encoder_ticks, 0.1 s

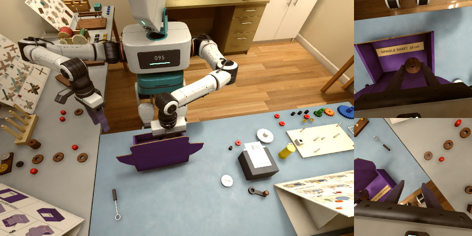R joints 134 60 -112 112 -72 90 -85, 430 -282 161, 17 1 -98, -71 -69 -13, 60. L joints 101 7 -92 70 -86 90 -113, 538 -1 80, 14 1 -99, -5 100 0, 55. Torso joints 230. Base. Camera 880 -29 771, -58 9 -81, 15 99 1
3570,2727,770,3323,1233,3075,1086,60,3203,2123,1002,2849,1066,3075,760,55,230,0,0,2048

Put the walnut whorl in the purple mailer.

3570,2727,770,3323,1233,3075,1086,60,3164,2130,980,2867,1037,3034,770,45,230,0,0,2048
